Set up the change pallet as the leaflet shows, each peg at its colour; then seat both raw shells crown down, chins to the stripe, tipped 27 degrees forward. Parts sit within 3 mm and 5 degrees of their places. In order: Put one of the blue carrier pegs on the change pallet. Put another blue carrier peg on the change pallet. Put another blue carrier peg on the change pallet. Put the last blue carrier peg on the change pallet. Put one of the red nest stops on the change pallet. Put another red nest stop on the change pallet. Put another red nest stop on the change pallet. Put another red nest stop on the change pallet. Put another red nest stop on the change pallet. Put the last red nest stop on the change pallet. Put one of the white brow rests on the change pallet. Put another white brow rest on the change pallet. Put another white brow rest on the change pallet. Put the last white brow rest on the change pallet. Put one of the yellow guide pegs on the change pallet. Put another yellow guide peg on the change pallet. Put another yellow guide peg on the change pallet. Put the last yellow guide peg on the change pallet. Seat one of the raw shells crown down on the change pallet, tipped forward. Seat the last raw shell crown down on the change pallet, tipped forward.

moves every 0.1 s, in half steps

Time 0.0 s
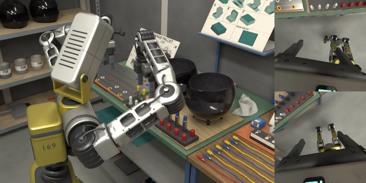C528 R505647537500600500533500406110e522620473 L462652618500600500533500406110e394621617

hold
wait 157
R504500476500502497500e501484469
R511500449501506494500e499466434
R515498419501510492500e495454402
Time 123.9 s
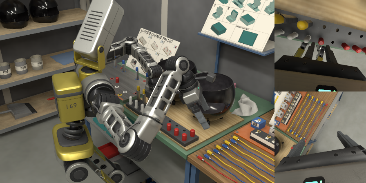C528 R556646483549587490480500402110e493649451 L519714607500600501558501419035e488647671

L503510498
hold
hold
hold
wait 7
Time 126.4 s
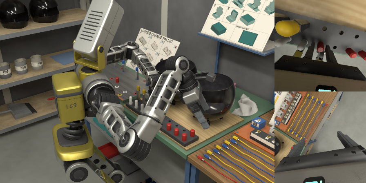C528 R556646483549587490480500402110e493649451 L519724607500600500558500419035e489653671

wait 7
L500500500500500500465
hold
hold
hold
hold
hold
hold
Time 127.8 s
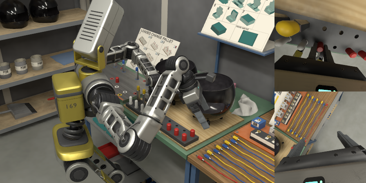C528 R556646483549587490480500402110e493649451 L519724607500600500558500419021e489653671

L500474500
L500446500
L498420504e490456510
L494406512e484446512
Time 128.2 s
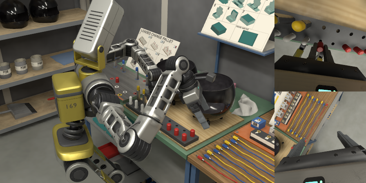C528 R556646483549587490480500402110e493649451 L519714607501600500558500419021e488648672

L485402530e468446527
L474410548
L466428570
L460448585
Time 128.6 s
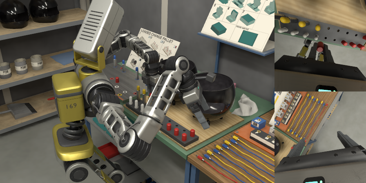C528 R556646483549587490480500402110e493649451 L514695617501600500558500419021e478639680

L454468594
L452482598
L451492599
L449500601e392516544
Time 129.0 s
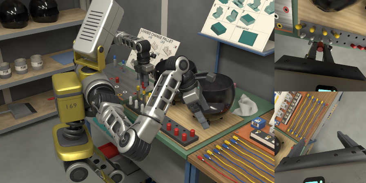C528 R556646483549587490480500402110e493649451 L505690638501600500558499419021e458640693

L451506602e392520534
L452508601e390522525
L451510599
L451514599
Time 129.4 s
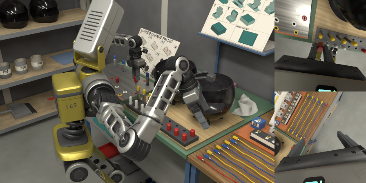C528 R556646483549587490480500402110e493649451 L494692659501600500558499419021e434645699

L451516599
L452516601
L452518598
L452520598
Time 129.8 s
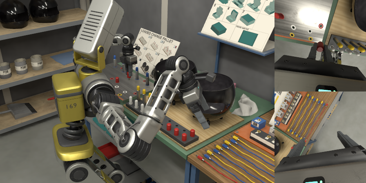C528 R556646483549587490480500402110e493649451 L484696681500600500558499419021e414651698

L452522598
L452522598
L452522598
L452524598
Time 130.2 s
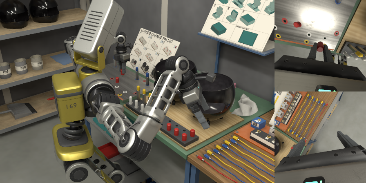C528 R556646483549587490480500402110e493649451 L474700702500600500558499419021e402654694

L452526598e476510486
L452528598e484508492
L454532594e493508495
L453536593e500504500
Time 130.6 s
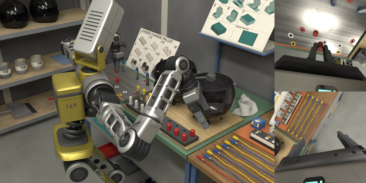C528 R556646483549587490480500402110e493649451 L463707723500600499558499419021e398656692

L458542592e505498503
L461550584
L474550558
L486544531
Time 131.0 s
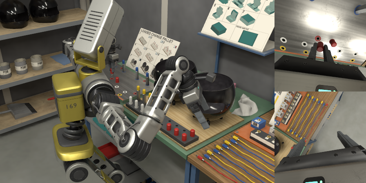C528 R556646483549587490480500402110e493649451 L455716740500600499558499419021e400655693

L496526511
L500508503
hold
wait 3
L503500500
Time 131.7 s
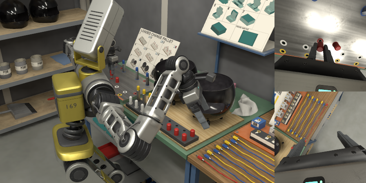C528 R556646483549587490480500402110e493649451 L455720741500600500558500419021e401655694

hold
hold
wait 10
L499508498
L497514500
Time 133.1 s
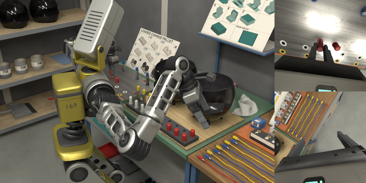C528 R556646483549587490480500402110e493649451 L455720741500600500558500419021e401655694

L498518501
L501520502
L500526500
L500528500
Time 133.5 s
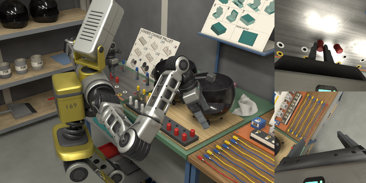C528 R556646483549587490480500402110e493649451 L455725741500600500558500419021e402655694

L500518500
hold
hold
hold
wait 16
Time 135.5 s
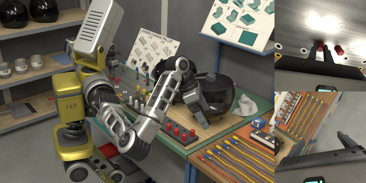C528 R556646483549587490480500402110e493649451 L455727741500600500558500419021e402655694

L500504500498500501514
hold
hold
hold
hold
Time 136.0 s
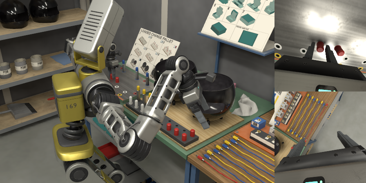C528 R556646483549587490480500402110e493649451 L455727741500600500558500419035e403655694

hold
hold
hold
L497500500
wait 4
L500478500
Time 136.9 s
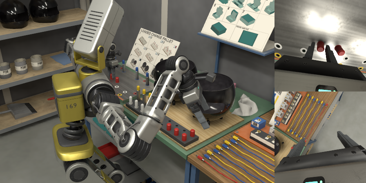C528 R556646483549587490480500402110e493649451 L454727741500600500558500419035e403655694

L502452496
L508426484
L517410469
L526412452
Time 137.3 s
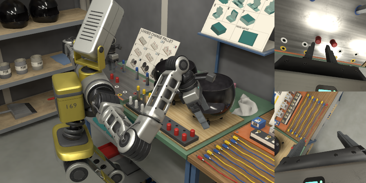C528 R556646483549587490480500402110e493649451 L456713738500600500558500419035e400655693

L535426434
L542444421
L546456413e504506499
L548468406
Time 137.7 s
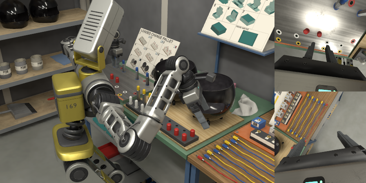C528 R556646483549587490480500402110e493649451 L464700722500600500558500419035e399655693

L552478404
L553484402
L552488401
L550494402
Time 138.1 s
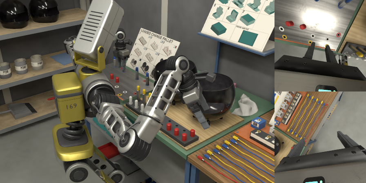C528 R556646483549587490480500402110e494649451 L475695701500600500558501419035e404654695

L550496402
L552498401
L552500401499500498500e564482513
L550502402e574476510
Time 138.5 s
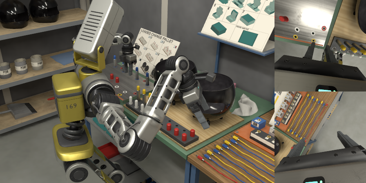C528 R556646483549587490480500402110e493649451 L486695680500600500558500419035e417651698

L552502404
L552506404
L550506402
L552506404e601478489
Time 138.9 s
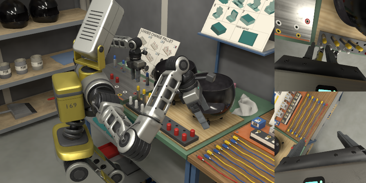C528 R556646483549587490480500402110e493649451 L496696660500600500558500419035e436647699

L552508404
L552508404
L552510404
L550510405
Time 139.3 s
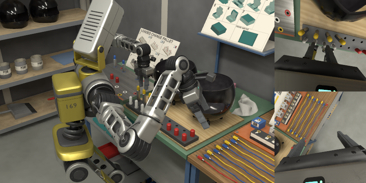C528 R556646483549587490480500402110e493649451 L507698639500600500558501419035e460643693

L550512405
L550512405e593492437
L552514404e587494432
L552516404e580500427
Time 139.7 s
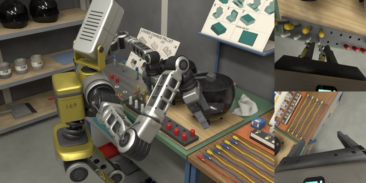C528 R556646483549587490480500402110e493649451 L518700618500600500559500419035e480642679

L550518405e574508422
L551522406e567512417
L550526408e559512413
L548534412
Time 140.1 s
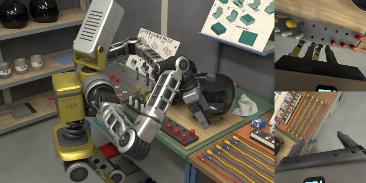C528 R556646483549587490480500402110e493649451 L528705598500600500559500419035e495644661

L544542420
L532546444
L518542471
L508526491
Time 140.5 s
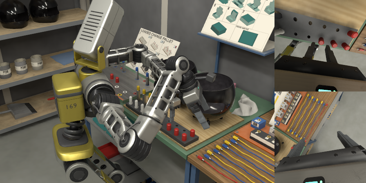C528 R556646483549587490480500402110e493649451 L535713585500600500559500419035e501650648

hold
hold
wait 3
L501500502
hold
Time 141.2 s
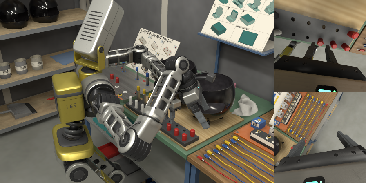C528 R556646483549587490480500402110e493649451 L535715585500600500558500419035e501650648

hold
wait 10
L500526500
L503548500
L500548500
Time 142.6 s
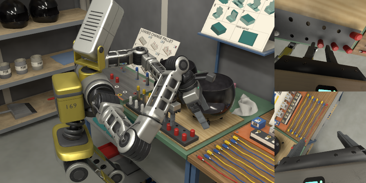C528 R556646483549587490480500402110e493649451 L536720585500600500558500419035e501653647

L500532500
hold
L500504500
hold
hold
